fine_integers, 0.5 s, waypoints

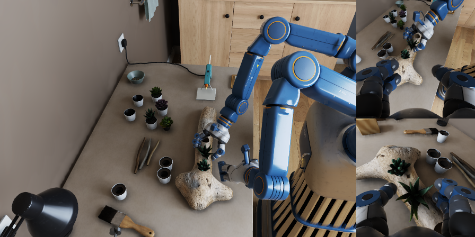R 567 83 95, 47 64 -60, 83 -55 7, 65, tips 0 -45 116, 15 42 118, -15 43 118. L 454 249 221, 40 -69 -60, -88 -48 -3, 56, tips 0 40 116, 16 -38 117, -15 -39 117. Camera 495 864 1027, 16 -70 -69, -98 -18 -5
56728,8348,9513,-21976,-12360,-11470,6480,0,-4473,11646,1524,4228,11755,-1505,4306,11762,45423,24889,22095,21203,-12875,10857,5620,0,4030,11569,1579,-3817,11707,-1534,-3882,11728

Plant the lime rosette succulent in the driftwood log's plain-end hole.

56172,5761,15504,-22483,-11868,-11838,8798,0,-5620,11643,1524,5427,11756,-1505,5439,11761,45429,24887,22091,21204,-12875,10857,5671,0,4114,11590,1519,-3825,11662,-1523,-3870,11735
